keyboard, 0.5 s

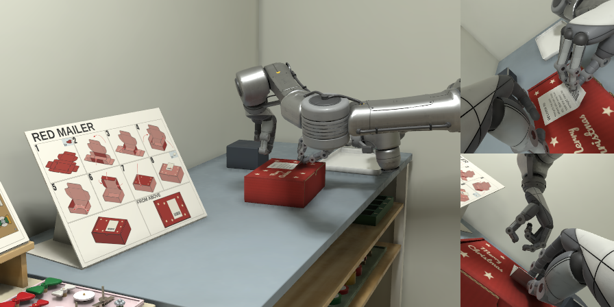R 205 395 1804, -63 74 24, -71 -67 21, 0, tips 17 41 133, 25 55 135, 7 54 134, -11 45 64. L 101 378 1785, 1 100 1, -28 1 -96, 6, tips 17 -35 122, 19 -67 124, 7 -47 81, -11 -44 71. Camera 1259, 0 21 98, 100 0 0

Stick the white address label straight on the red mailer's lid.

L> d18 f36 w45
